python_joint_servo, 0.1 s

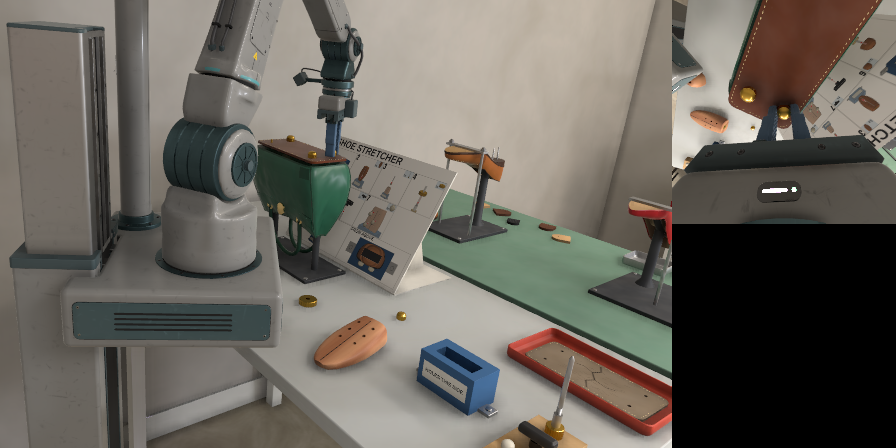R joints -57 18 1 110 -1 52 83, 300 387 287, 1 0 -100, 42 91 1, 19. Torso joints 555. Base. Camera 104 -886 555, 16 93 -32, 99 -14 9
arm.servo_j([-0.997, 0.317, 0.024, 1.913, -0.013, 0.905, 1.457])
arm.gripper.move(0.019)
torso.move(0.555)
base.move(0.000, 0.000, 0.000)

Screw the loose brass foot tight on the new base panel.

arm.servo_j([-1.109, 0.317, -0.111, 1.913, 0.042, 0.905, 1.939])
arm.gripper.move(0.000)
